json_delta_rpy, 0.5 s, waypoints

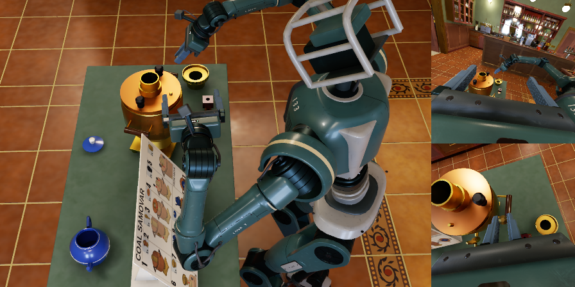R 593 -141 289, 51 26 -82, 46 -89 1, 18. L 325 235 557, 57 -82 -7, -82 -57 3, 110. Base. Camera -147 1010 1462, 30 -57 -76, -88 -47 0

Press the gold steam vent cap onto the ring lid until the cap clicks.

{"right": {"position": {"x": -62.0, "y": 93.0, "z": 12.7}, "rotation": {"roll": 0.0, "pitch": 0.4, "yaw": 11.5}, "grip": 0.00}, "left": {"position": {"x": -0.2, "y": 0.1, "z": -0.2}}, "base": {"forward": 0.0, "left": -0.1, "turn_left": 0.0}}
